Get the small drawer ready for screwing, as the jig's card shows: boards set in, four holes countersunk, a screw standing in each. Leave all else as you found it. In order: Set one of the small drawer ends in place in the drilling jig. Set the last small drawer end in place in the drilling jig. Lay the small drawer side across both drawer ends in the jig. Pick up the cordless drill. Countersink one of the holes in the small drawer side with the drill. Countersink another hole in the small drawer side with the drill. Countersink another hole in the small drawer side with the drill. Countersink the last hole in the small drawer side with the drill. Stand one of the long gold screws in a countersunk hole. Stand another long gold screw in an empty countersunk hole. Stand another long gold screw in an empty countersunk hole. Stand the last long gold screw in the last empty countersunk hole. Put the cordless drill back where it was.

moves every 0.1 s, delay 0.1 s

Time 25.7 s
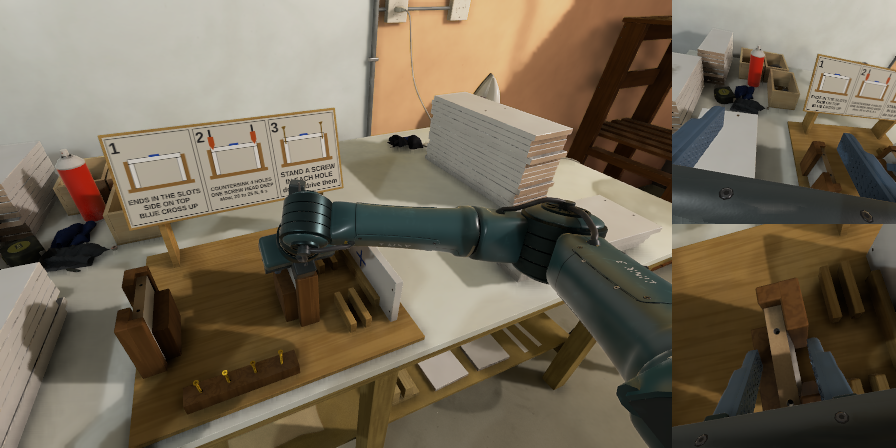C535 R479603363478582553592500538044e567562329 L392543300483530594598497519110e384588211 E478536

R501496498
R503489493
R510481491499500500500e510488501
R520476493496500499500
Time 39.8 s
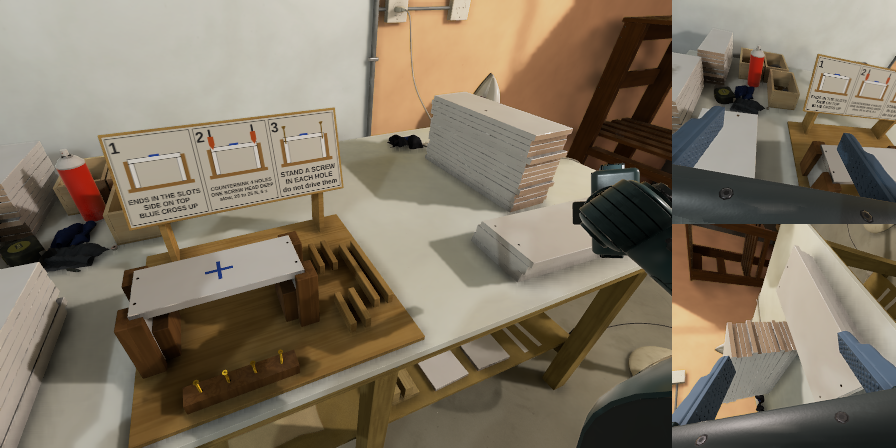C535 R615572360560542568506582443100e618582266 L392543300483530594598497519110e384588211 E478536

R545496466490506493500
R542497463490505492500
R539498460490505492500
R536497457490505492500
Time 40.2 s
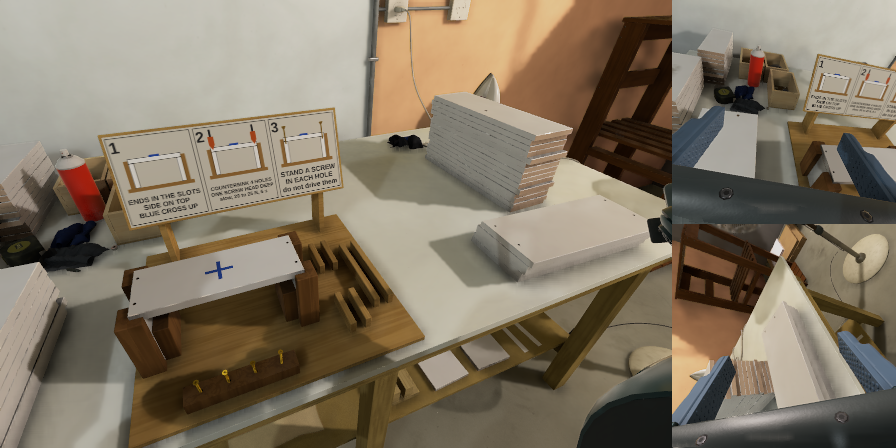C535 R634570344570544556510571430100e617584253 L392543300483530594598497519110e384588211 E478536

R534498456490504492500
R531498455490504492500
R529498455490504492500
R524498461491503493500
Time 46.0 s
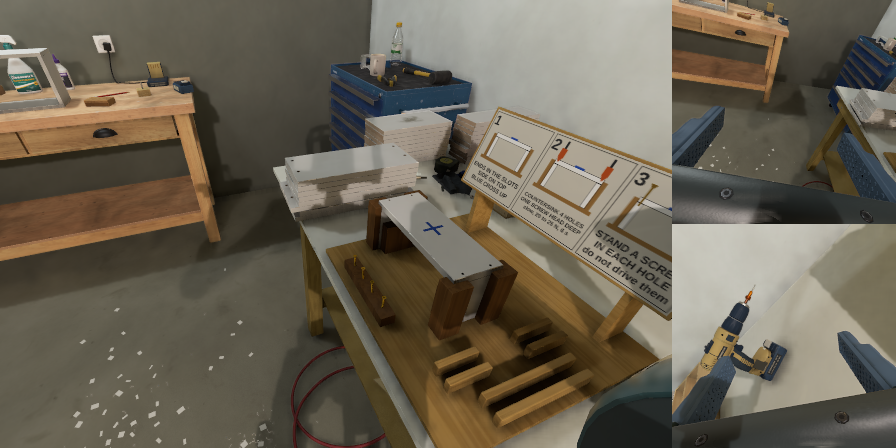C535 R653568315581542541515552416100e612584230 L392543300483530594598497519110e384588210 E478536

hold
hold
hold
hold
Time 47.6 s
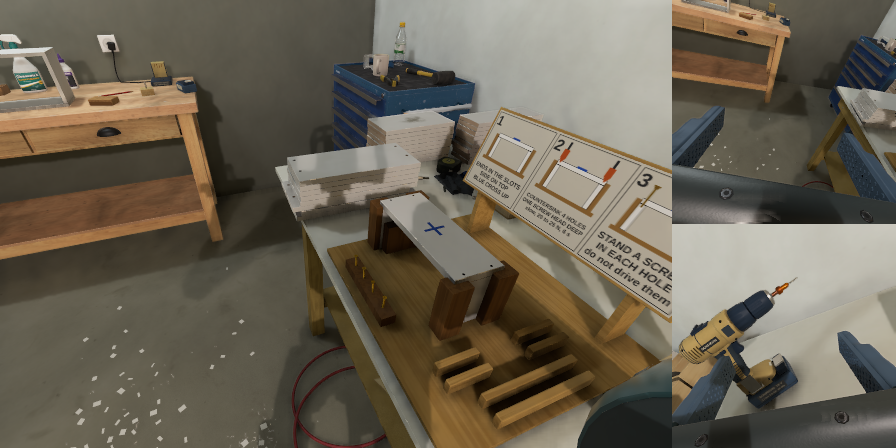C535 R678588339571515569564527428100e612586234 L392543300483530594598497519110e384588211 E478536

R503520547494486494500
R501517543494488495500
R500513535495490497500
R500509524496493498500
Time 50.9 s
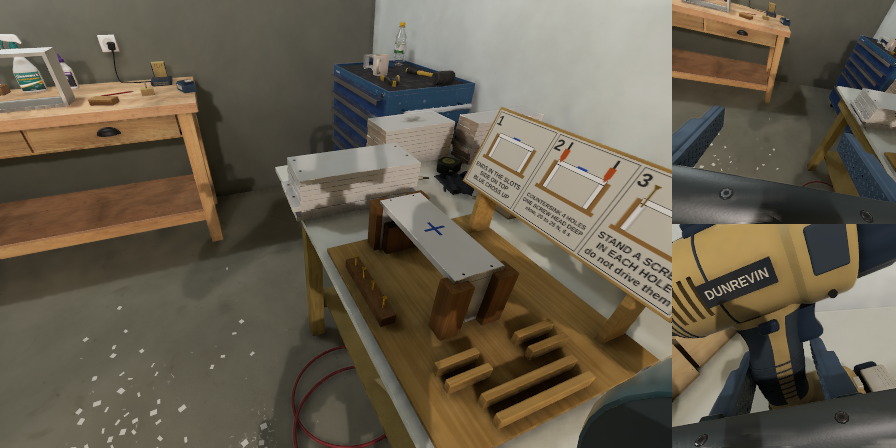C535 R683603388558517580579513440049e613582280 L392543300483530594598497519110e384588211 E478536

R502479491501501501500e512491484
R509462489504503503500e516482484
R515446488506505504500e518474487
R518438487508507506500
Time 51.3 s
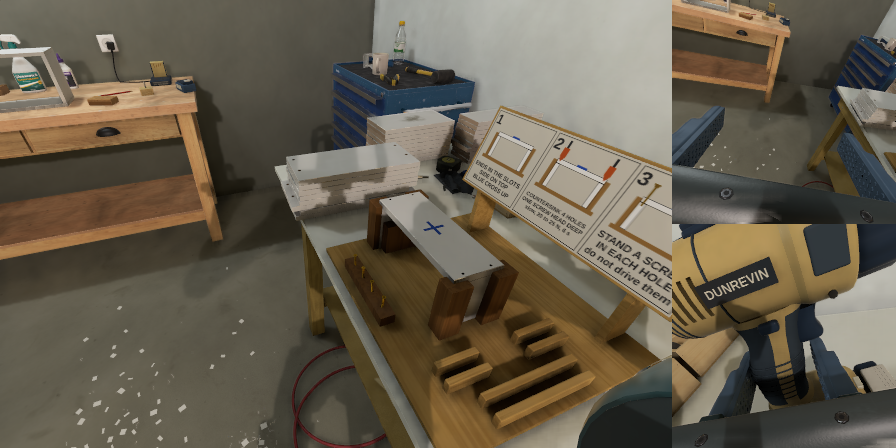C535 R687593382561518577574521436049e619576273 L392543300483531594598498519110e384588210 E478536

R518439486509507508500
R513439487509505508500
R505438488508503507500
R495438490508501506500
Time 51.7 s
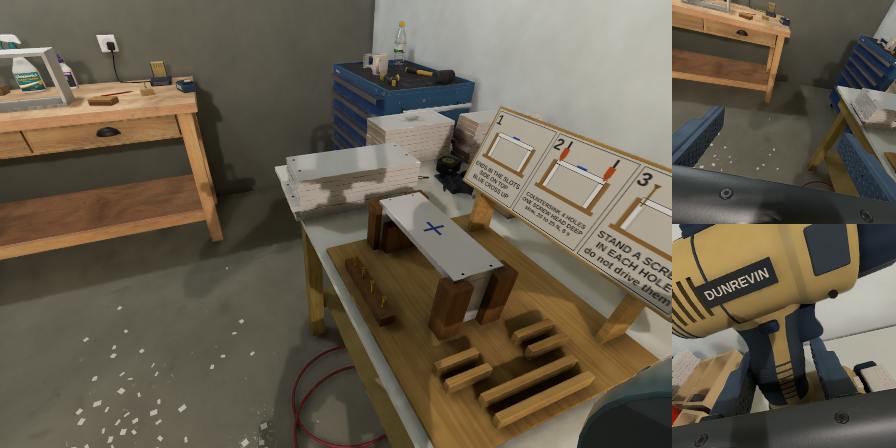C535 R694571375565519573563540434049e625565268 L392543300483531594598498519110e384588210 E478536

R487438491508499506500
R480440491507497505500
R474442492507495504500
R469444494507494503500
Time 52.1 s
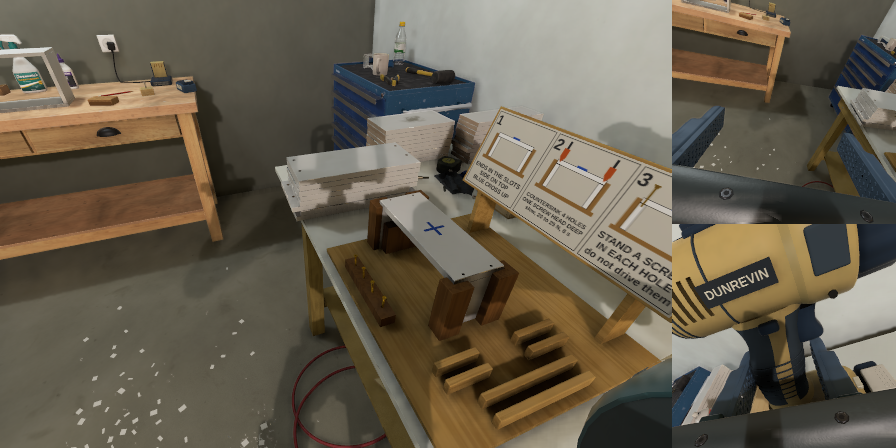C535 R687548371561519577559554440049e626562263 L392543300483531594598498519110e384588211 E478536

R465447495506493501500
R462451495506492500500
R463454496505491500500
R469463497504493500500
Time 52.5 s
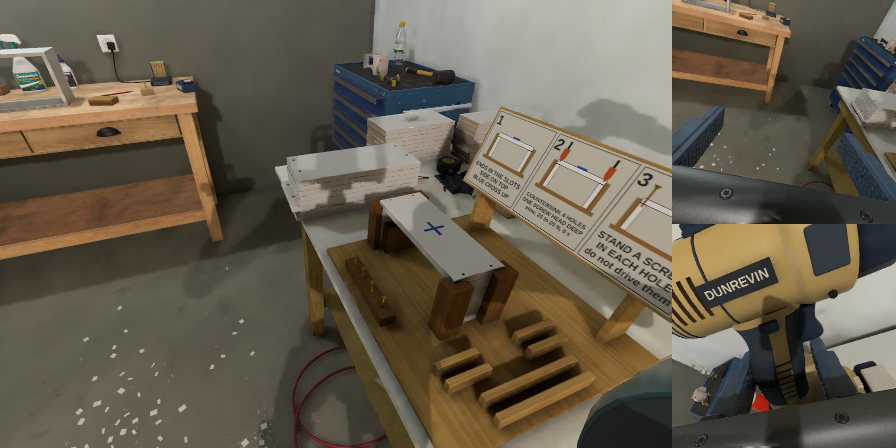C535 R672530369551516584562561451049e627561262 L392543300483531594598498519110e384588211 E478536

R477472498504495499500
R487482498
hold
hold
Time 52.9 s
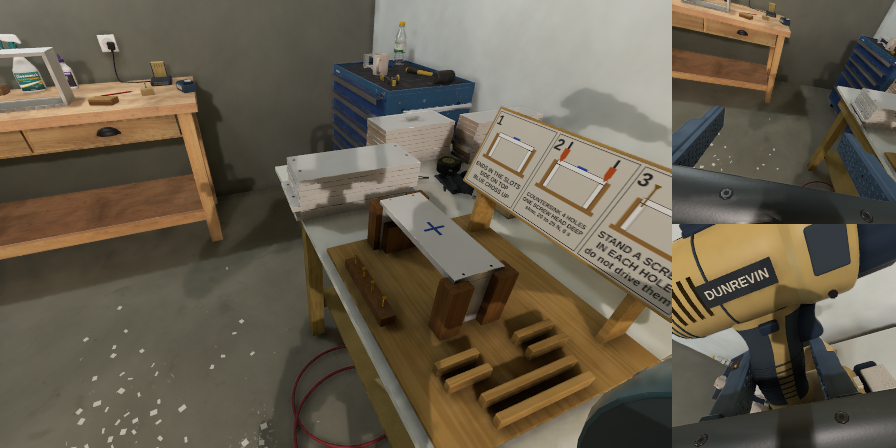C535 R667524369547513587563563456049e627561263 L392543300483531594598498519110e384588210 E478536

hold
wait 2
R498495498499499497500
R497493498
hold
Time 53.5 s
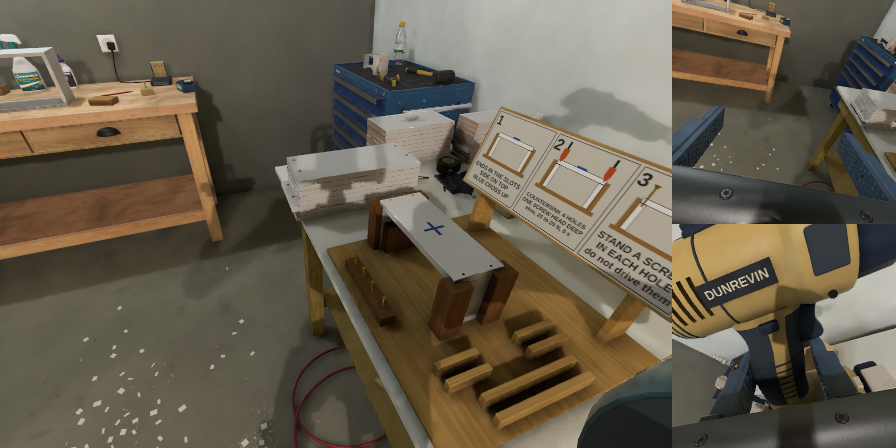C535 R666524369547513587565562456049e627561263 L392543300483531594598498519110e384588210 E478536

R497494498
hold
hold
hold
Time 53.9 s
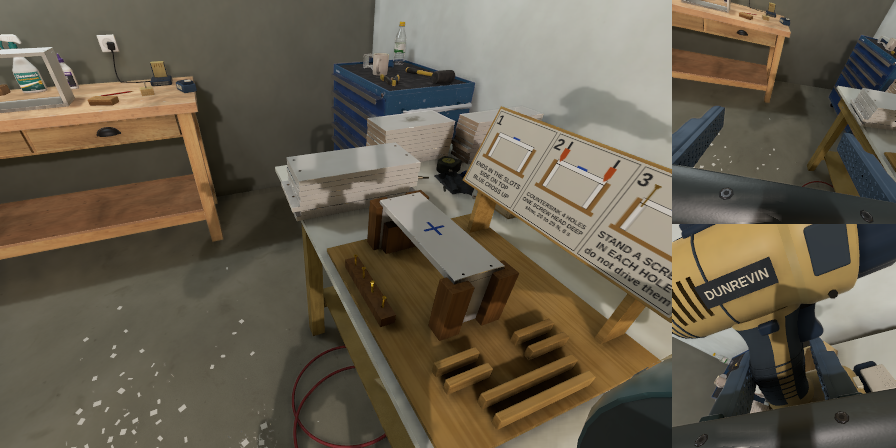C535 R666523369547513587565562456049e627561263 L392543300483531594598498519110e384588210 E478536

B501501498
B502503495
R498496499 B503506490
B504509486
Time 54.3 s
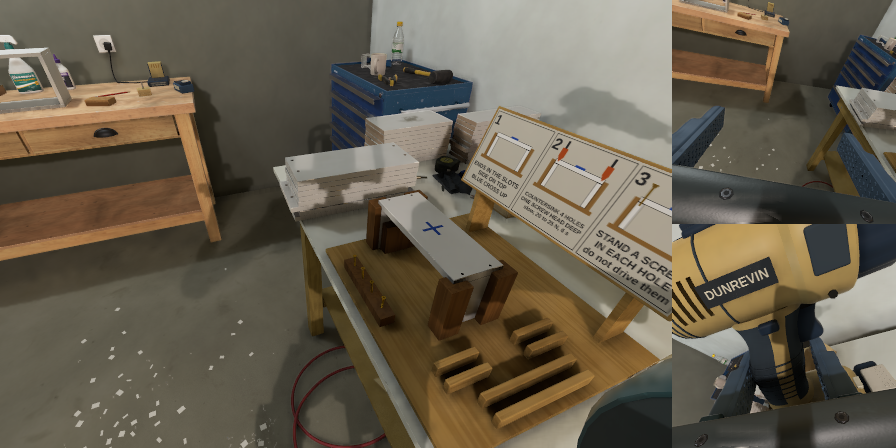C535 R666523369547513587565562456049e627561263 L392543300483531594598498519110e384588210 E478536

B506511481
B508513477
B509515473
B510518469
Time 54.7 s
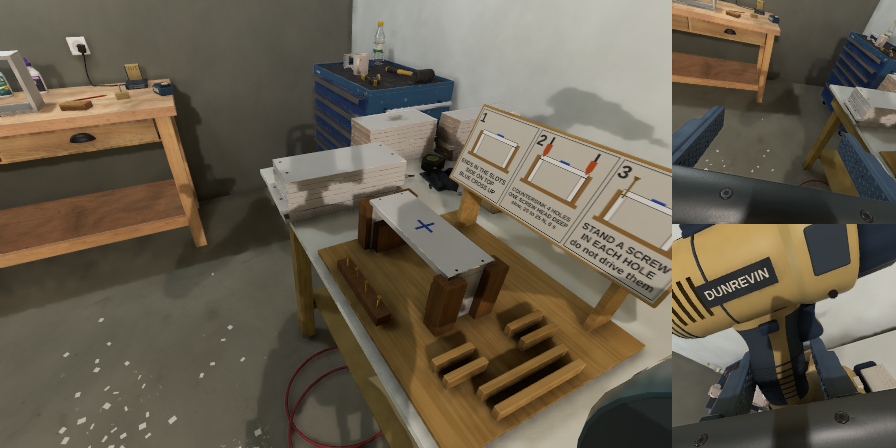C535 R666523369547513587565562456049e627561263 L392543300483531594598498519110e384588210 E478536

B511520465
B513522462
B514524458
R498496499500500498500 B515526455
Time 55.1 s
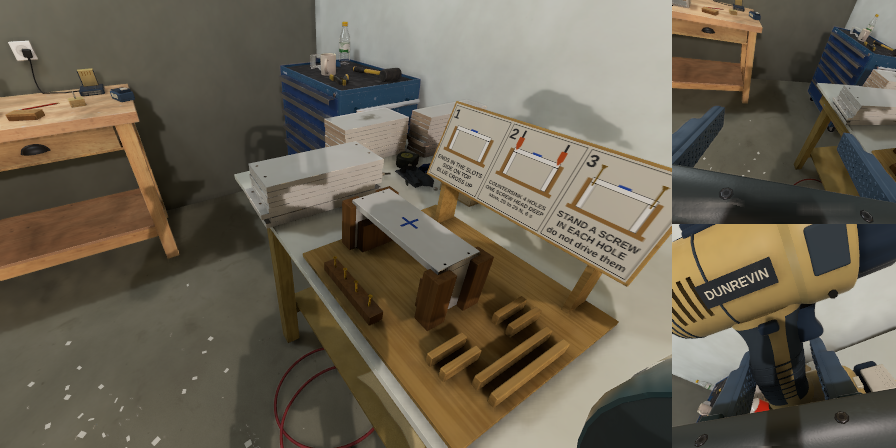C535 R666523369547513587565562456049e627561263 L392543300483531594598498519110e384588210 E478536

B516528451
B518530448
B519531445
B520532443
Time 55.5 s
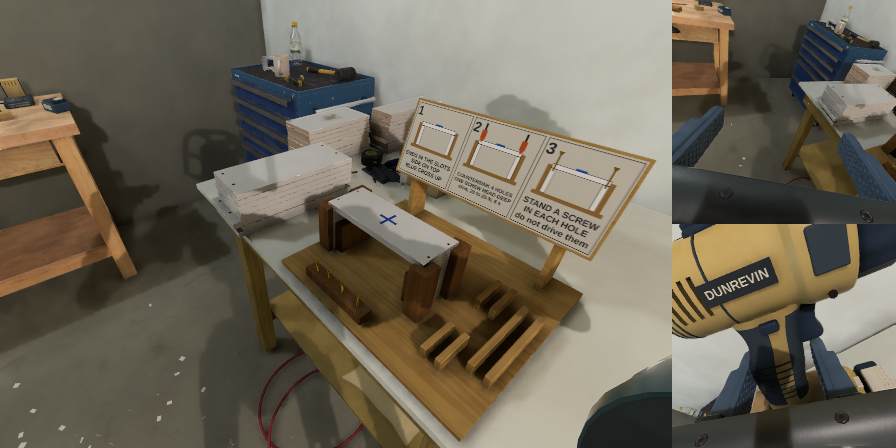C535 R666523369547513587565562456049e627561263 L392543300483531594598498519110e384588210 E478536

B520533441
B521535439
B522536438
B522537435
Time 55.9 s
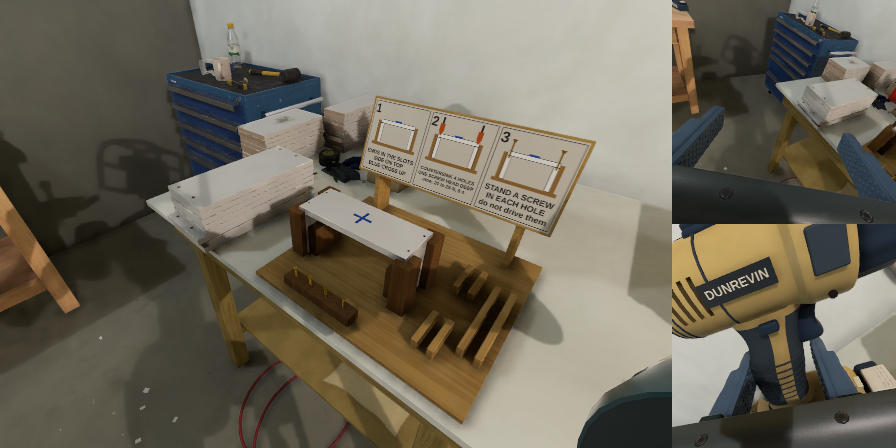C535 R666523369547513587565562456049e627561263 L392543300483531594598498519110e384588211 E478536

B523537434
B523537433
B523538433
B524538432
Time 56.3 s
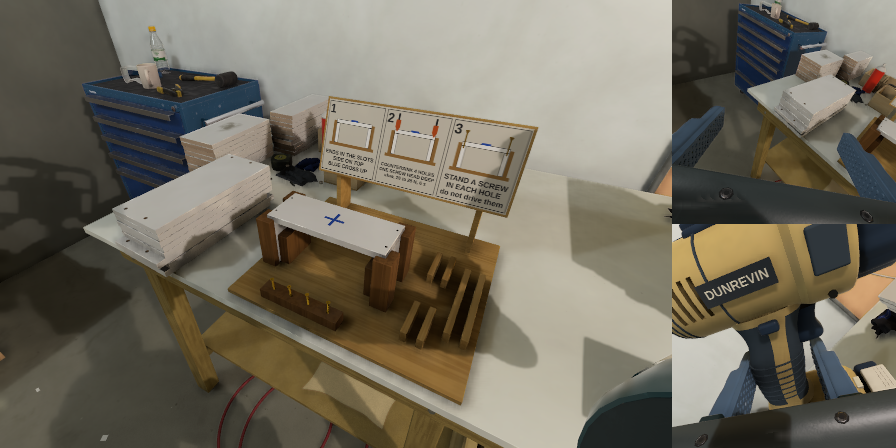C535 R666523369547513587565562456049e627561263 L392543300483531594598498519110e384588210 E478536

B524538433
B523538433
B523538433
B523537434
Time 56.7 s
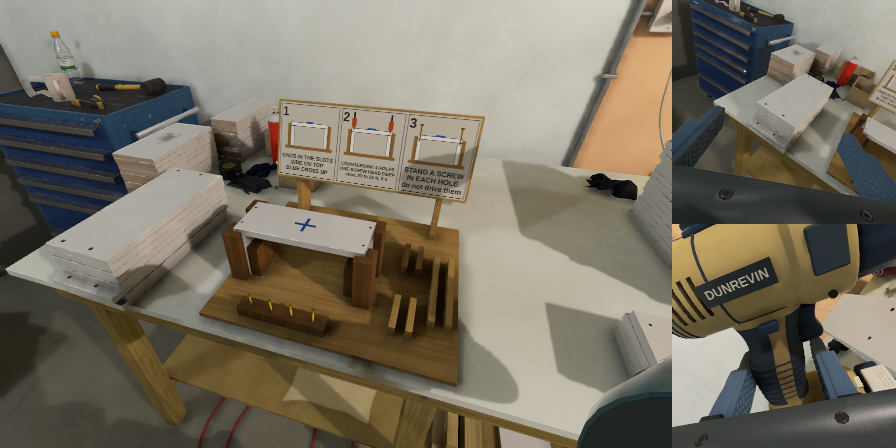C535 R666523369547513587565562456049e627561263 L392543300483531594598498519110e384588211 E478536

B523537435
B522536436
B521535438
B520534441
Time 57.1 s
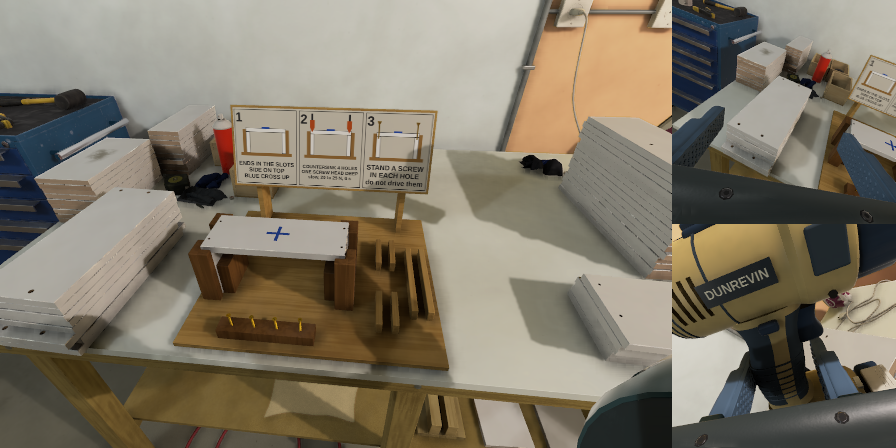C535 R666523369547513587565562456049e627561263 L392543300483531594598498519110e384588211 E478536

B520533443
R498496500501500498500 B519531445
B518529447
B517528450
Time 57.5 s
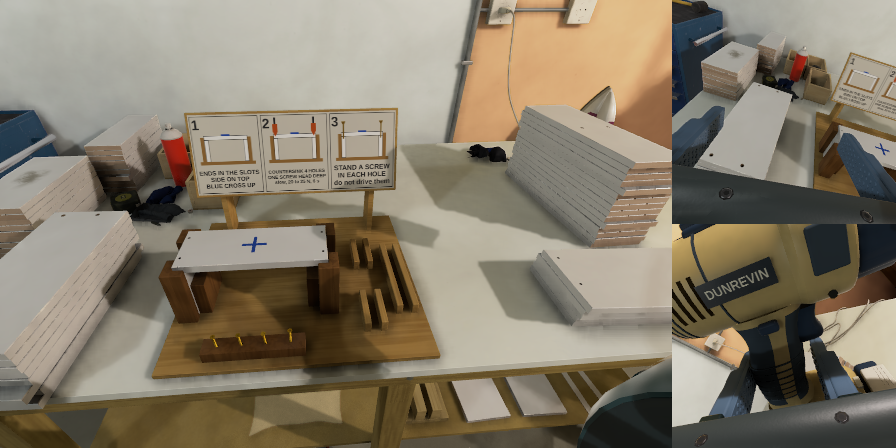C535 R666523369547512588565562457049e627562262 L392543300483531594598498519110e384588210 E478536

R499496498499500499500 B516527453
B514525457
R498495499 B513523461
B512520465
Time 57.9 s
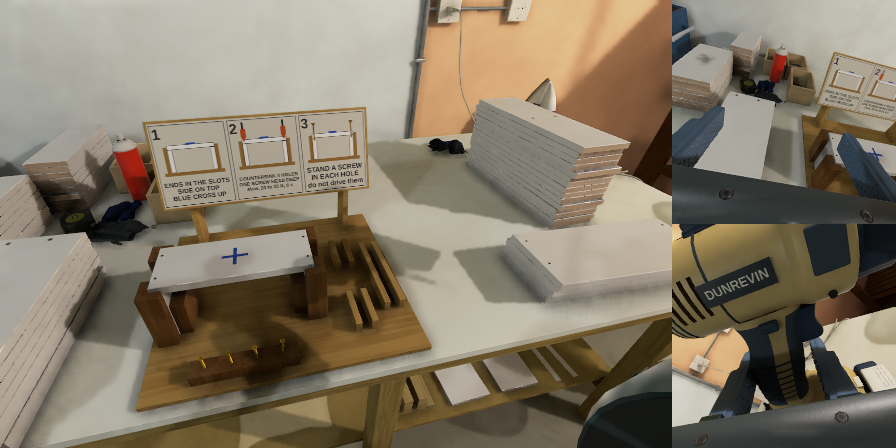C535 R666523369547512587565563456049e627561263 L392543300483531594598498519110e384588211 E478536

B511518468
B509516472
B507514476
B506511480
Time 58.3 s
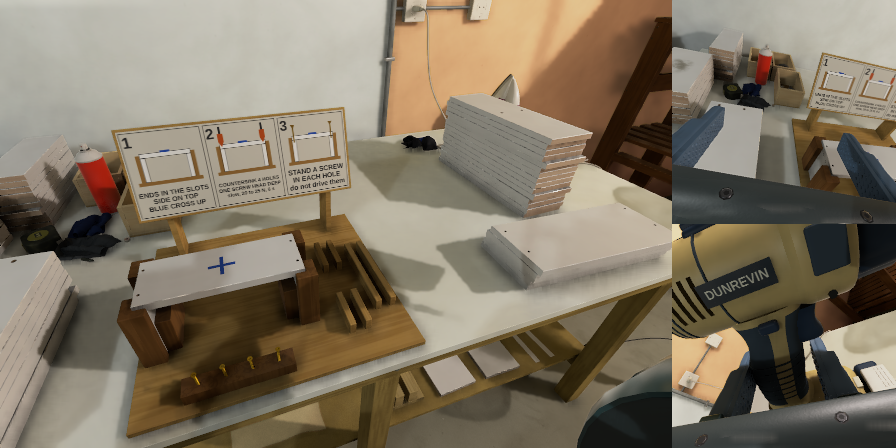C535 R666523369547512587565563456049e627561263 L392543300483531594598498519110e384588210 E478536

B505509485
B504507489
B502504493
hold
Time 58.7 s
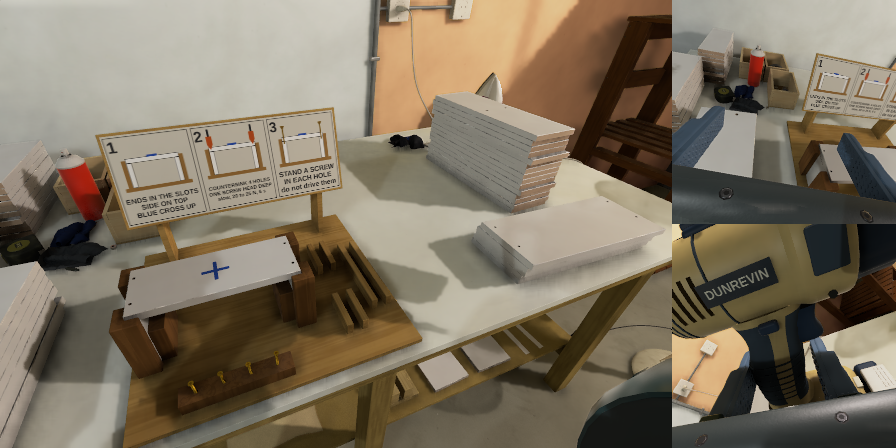C535 R666523369547512587565563456049e627561263 L392543300483531594598497519110e384588210 E478536

R499496499499500498500
hold
hold
hold
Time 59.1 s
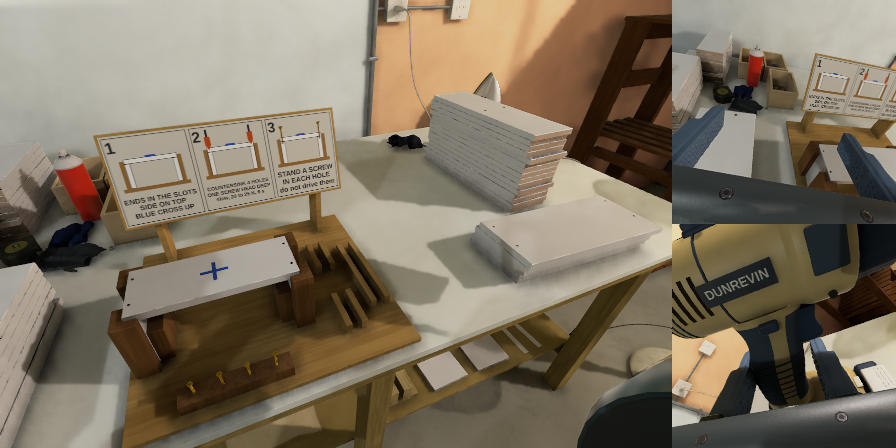C535 R666523369547513587565562456049e627561263 L392543300483531594598498519110e384588210 E478536

hold
R488499498501498501500 L501500502501502502474
R476502497502495503500 L503499505502504504500
R463504496502491505500 L504499508503505505500
R454506495503489507500 L505498510504506506500
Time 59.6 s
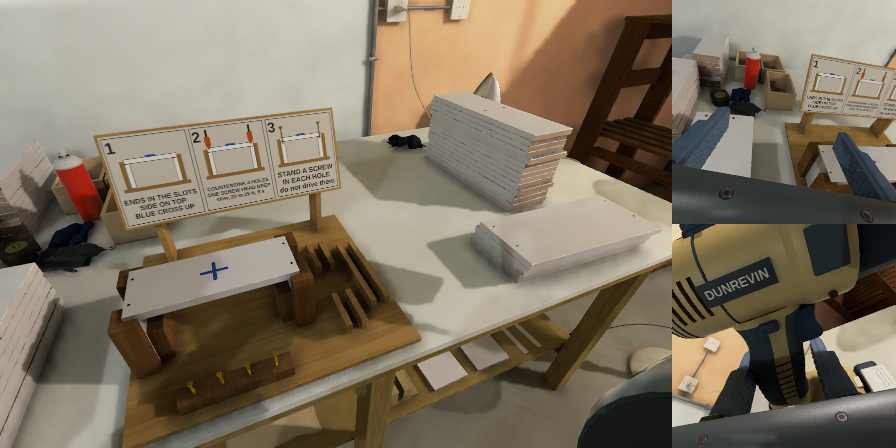C535 R660525368542513590564566461049e626564260 L393542302485528595599501515092e384589211 E478536

R447508495504488509500 L507497511505507508500
R445509495504486509500 L509497513506508509500
R444508495504485509500 L510497514506509509500
R444508494504485509500e495512488 L510497513505509509500
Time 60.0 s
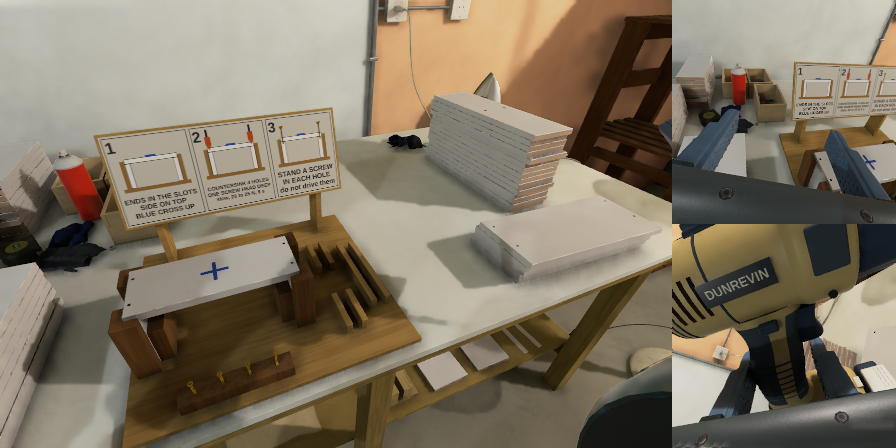C535 R637530366522513597559578477049e624572255 L397541308493519598599513504084e386591212 E478536

R443508494503485509500 L510497513505509509500
R444508495502485509500 L511497513506509510500
R445507496502484509500 L512497512506509510500
R447507495502484508500 L512498512506509509500
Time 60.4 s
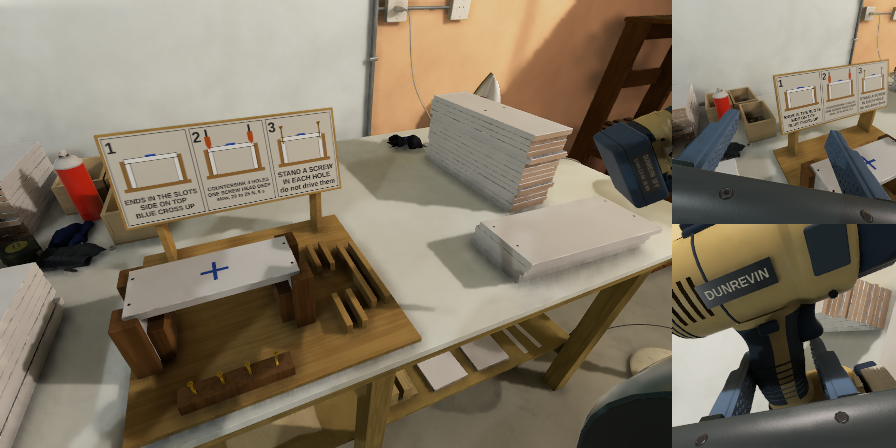C535 R613535365497510599549587492049e621576252 L402540314504511599596528493084e386591213 E478536

R448506495501484507500 L512498511505509509500
R450506495501484507500 L513498511505509509500
R452505496500483507500 L513498510506509509500
R454505496499483506500 L514499510506509510500
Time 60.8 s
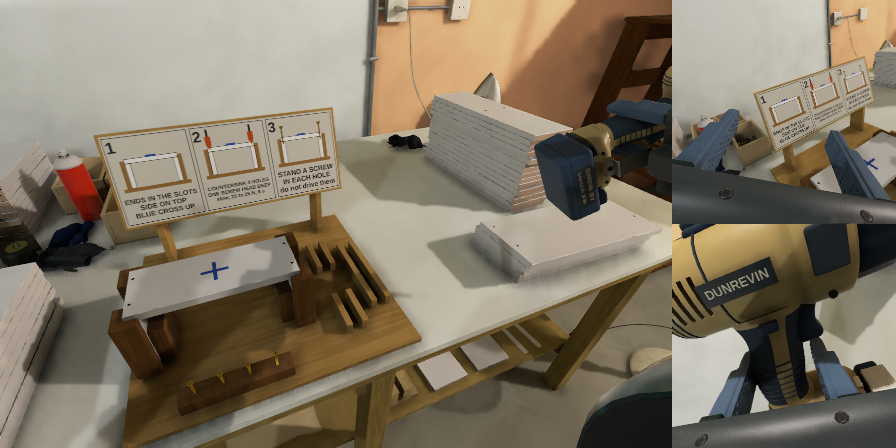C535 R591540363472507596537593504049e620579251 L408539320517505598589542483084e385590215 E478536

R455503496499483505500e503497505 L516499509505509510500
R456502496499483505500e503497508 L516498508505509509500
R459502496498483505500e502499511 L517499507506509509500
R460502496498483504500e501499515 L518499506506509510500
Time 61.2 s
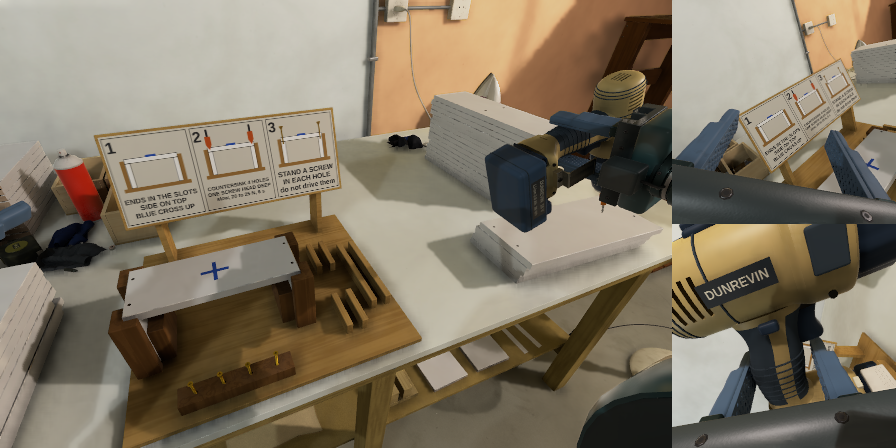C535 R571542362447506585526596509049e621578255 L415538324530500595579556475084e384588218 E478536

R461501496498483504500e501500516 L518499504505509510500
R462500495498483504500e500499518 L518499504505509509500
R463500494498483504500e499499519 L520499503506510509500
R464499494498483504500e499500520 L520499502506510509500
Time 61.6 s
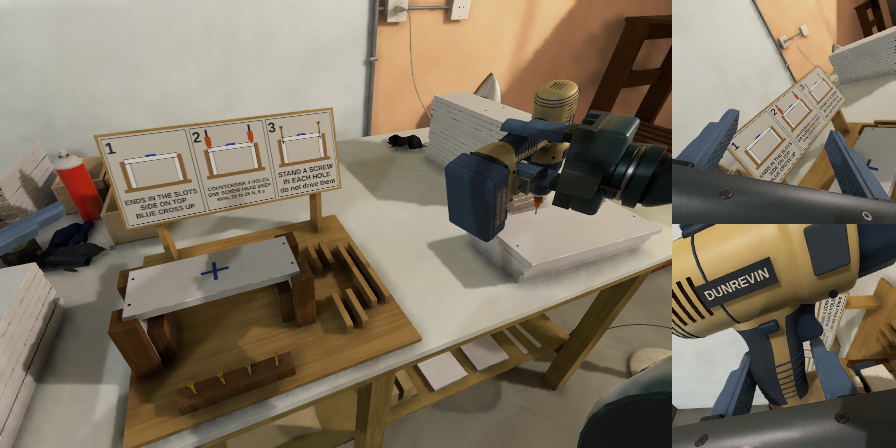C535 R554544360426505567516598511049e621577264 L424538327543498590566569470084e383586221 E478536

R465499494497483504500e499498522 L520499500505509510500
R466498493497483504500e498496523 L521500499505509510500
R467497492497482504500e497495524 L522499499506509509500
R468496492497483503500e496494526 L522499498506509509500
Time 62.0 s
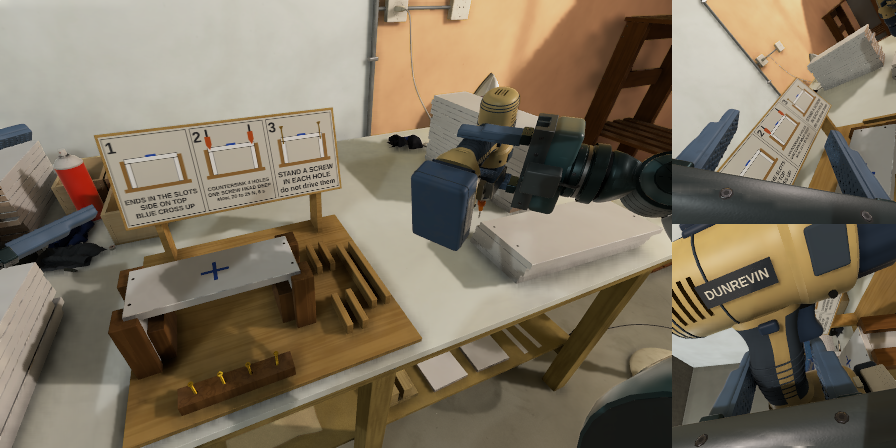C535 R538545357411502545507599509049e619576274 L433538327556498583550580468084e383585226 E478536

R469496492497483502500e494496527 L521500498505509510500
R470496490497483502500e488502528 L520500499505509510500
R470494489497483502500e482509529 L520500501505509510500
R470493488496482502500e480509530 L520499501505509509500
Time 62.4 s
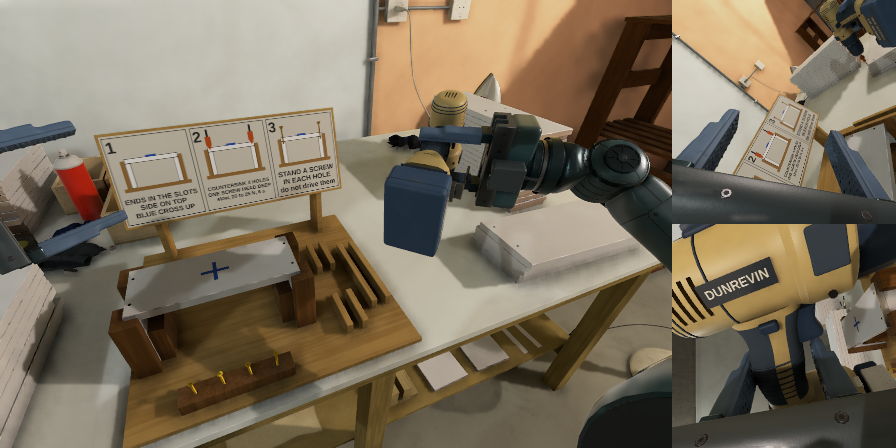C535 R524545353402501520502600504049e614577287 L443538328566501575533589469084e385585233 E478536

R470492487496482501500e480505530 L518499502506509509500
R471492486496482501500e480502528 L518500502506509510500
R472491486497482501500e478501528 L517500502505509510500
R472491485497482501500e475503527 L517500503505509509500
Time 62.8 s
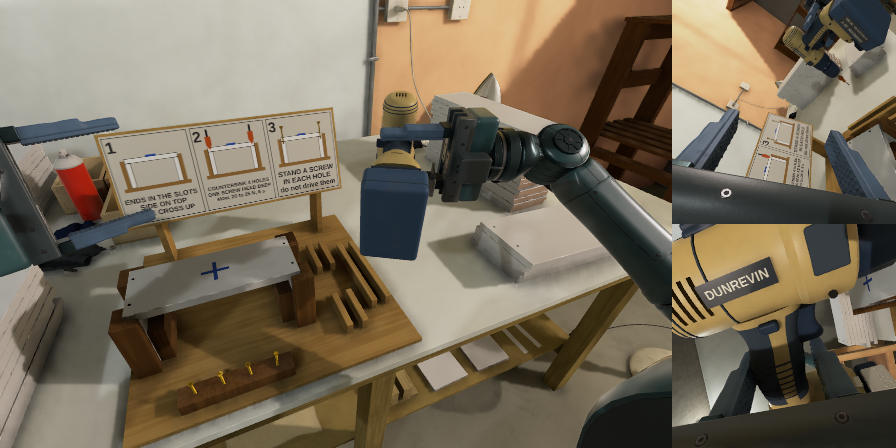C535 R511543348400500492500600498049e604578300 L451538329576505565516595474084e387583241 E478536

R472491484497483500500e471503527 L517500504505509509500
R472490484496482500500e469503526 L517500504506508509500
R473490484496482500500e467501525 L516500504506508509500
R474490484497483500500e467499522 L515500504505509510500
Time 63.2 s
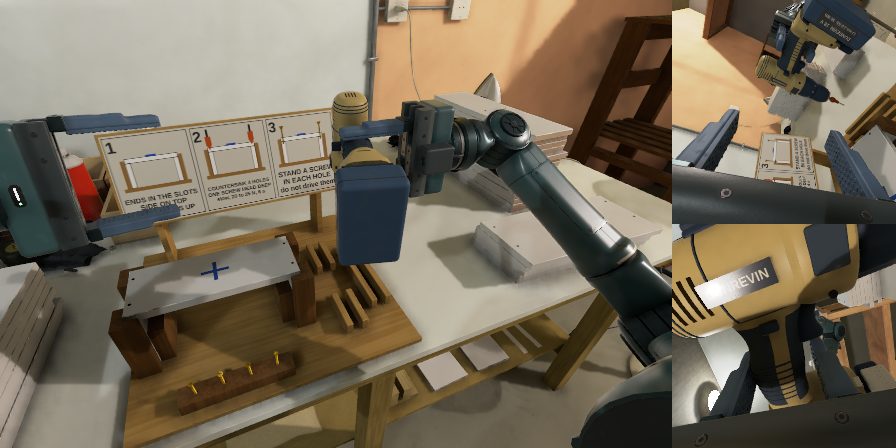C535 R499540341406499465502600492049e590578312 L459538331583512555499598481084e390580250 E478536

R476490484498484499500e469497519 L513500504504508509500
R478490485498485499500e471497517 L512500504504507507500
R482491488498488500500e475497513 L510500503503505506500
R487492491498491500500e481497509 L507499502503504504500
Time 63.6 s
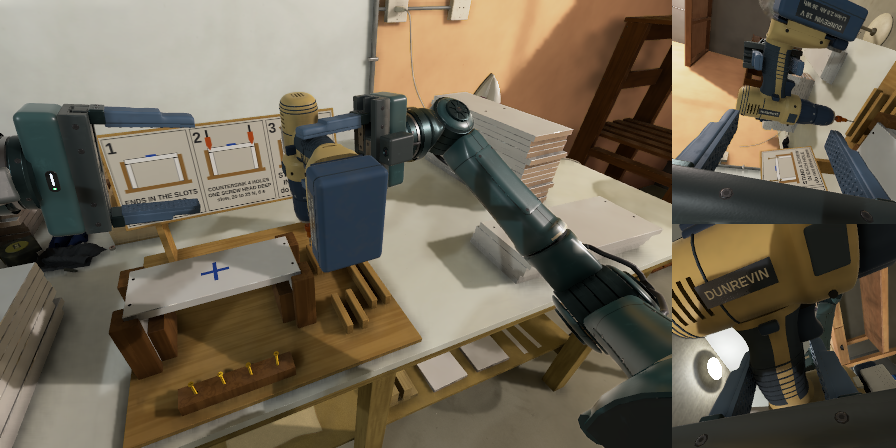C535 R488538334418499443506599489049e577577319 L465539333587519546485598488084e393576257 E478536

R493494495e490499504 L504499500502502502500
Re497500501
R501497499501500501500
R501497499
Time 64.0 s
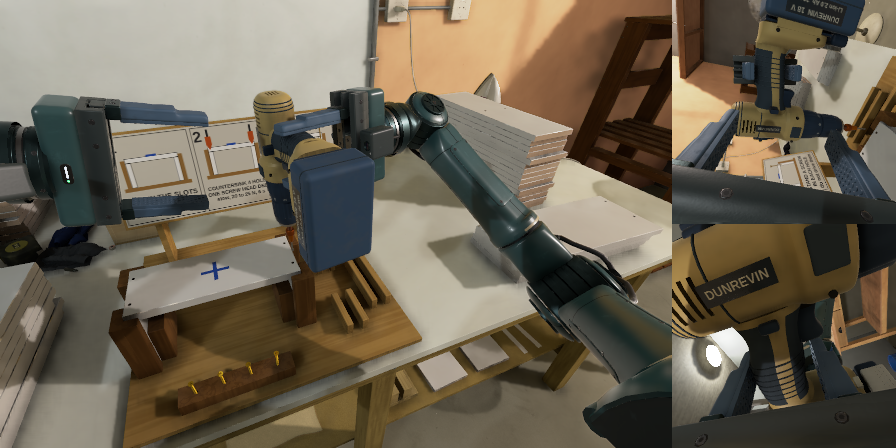C535 R486537333421499439508599488049e575577321 L466538334587521544482598490084e394576258 E478536

hold
R500497499500500502500
hold
hold
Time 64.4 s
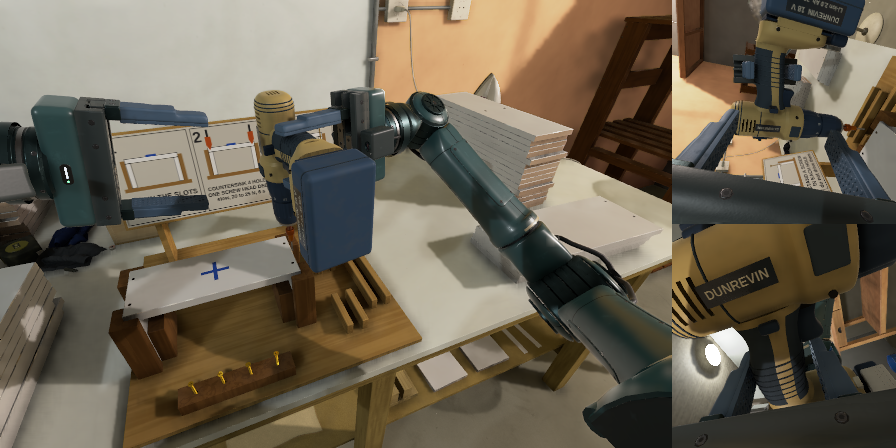C535 R486537333421498439506599488049e574577320 L466539334587520544482598490084e394576258 E478536

R500497499501500501500
hold
hold
R500499500 L508500503
R500501500 L517501507
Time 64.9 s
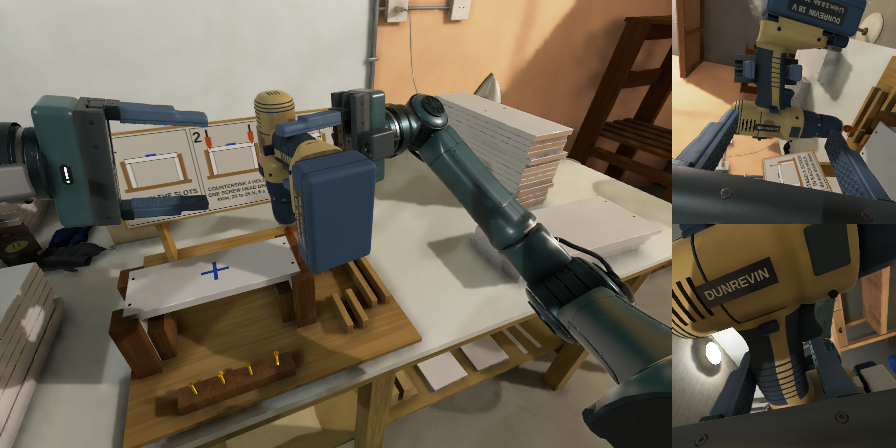C535 R486537333421498439506599488049e574577320 L466539334587520544482598490084e394576258 E478536

R501502500 L525502511
R501503500501501501500 L530503514
R500504500 L530505514
R500504499e504501498 L526507513
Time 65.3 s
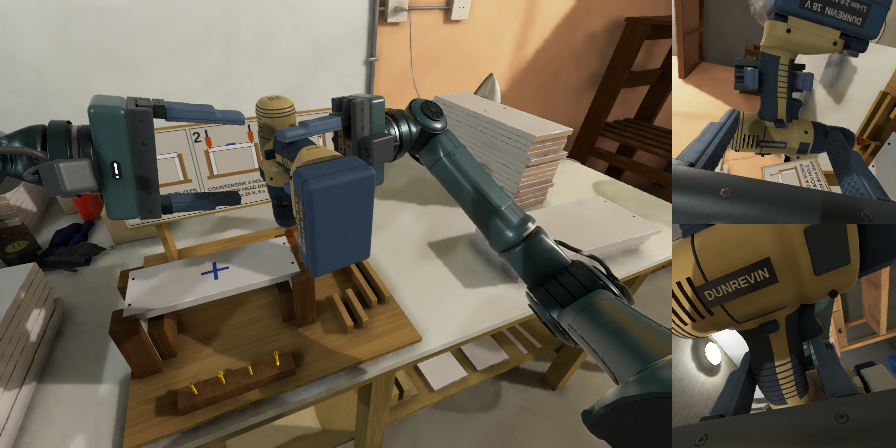C535 R486539333421498439505599489049e575579319 L478540340587521544482598490084e401575265 E478536

R500502499500500501500 L523509511
R501501499 L521509510500501500500
R501499500501500501500 L519506509
L516504507
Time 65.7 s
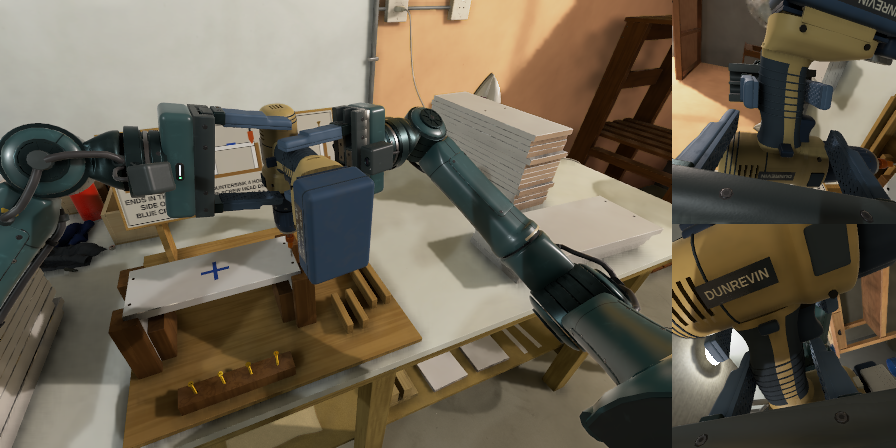C535 R486542333421497439505599489049e576579319 L488544345588521543482598490084e407576270 E478536

L509501503
R499497498
hold
hold
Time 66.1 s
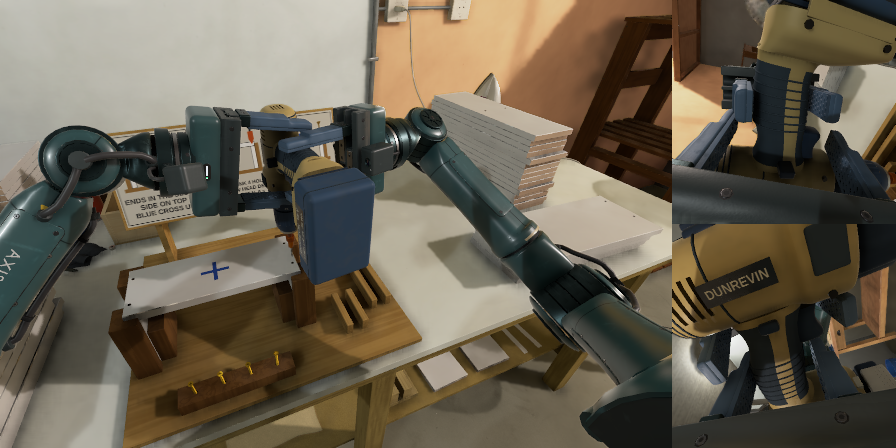C535 R486542333421497439505599489049e575579319 L491545346588521543482598490084e408576271 E478536

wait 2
R501497499
R502498499
R502499499
hold
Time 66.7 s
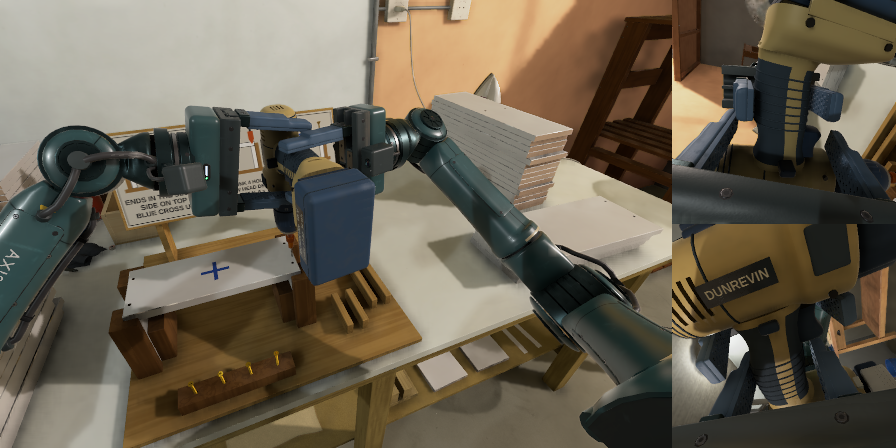C535 R486542333421497439505599489049e576579319 L491545346588521543482598490084e408576271 E478536

hold
hold
R500498499500500501500 L501502500500500500494
R499500499499501501500 L501505500
R499501499 L500505500
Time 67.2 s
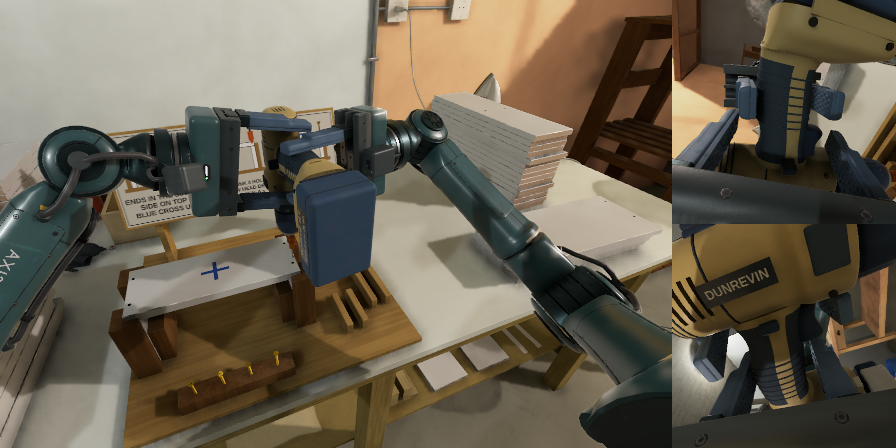C535 R487542333420497439504599489049e576580318 L491545347588521543482598490079e409576271 E478536

R500502499 L499505499
R500504499 L500507499
R500507499 L501509499500500500462
R500507499 L500509499
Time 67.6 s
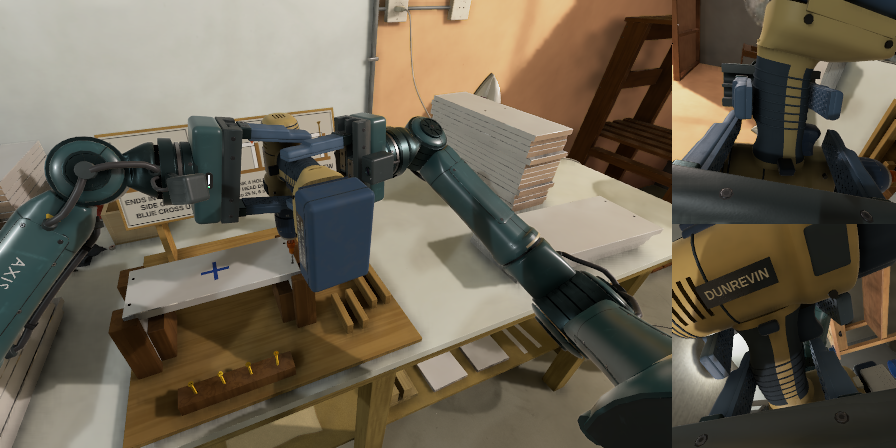C535 R486545333420496440504599488049e576581317 L491548347588521543482598490074e409578270 E478536

R500506499 L500508499
R500504499 L500506499
R500501499 L500505499500500500500
R500500500498500501500 L501505500499500499500
